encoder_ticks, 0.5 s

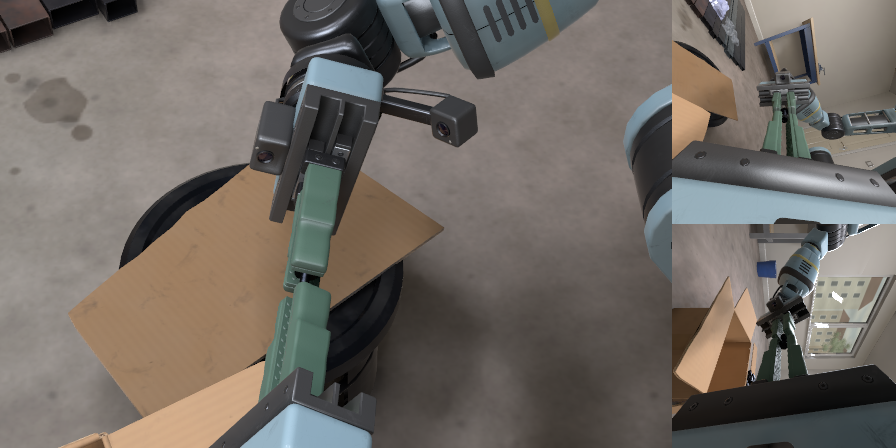R joints 36 14 -9 77 110 -76 -37, 416 -99 367, 16 99 1, -23 3 97, 11. L joints 62 12 -53 60 128 -64 -60, 421 -63 367, -17 -99 0, -49 8 87, 8. Torso joints 113. Camera 430 312 889, -5 -64 -76, -100 6 1
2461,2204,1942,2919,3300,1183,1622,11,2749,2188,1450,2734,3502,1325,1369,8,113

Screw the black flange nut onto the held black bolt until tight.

2474,2262,1858,2921,3382,1243,2369,0,2749,2188,1450,2735,3502,1327,1370,0,113
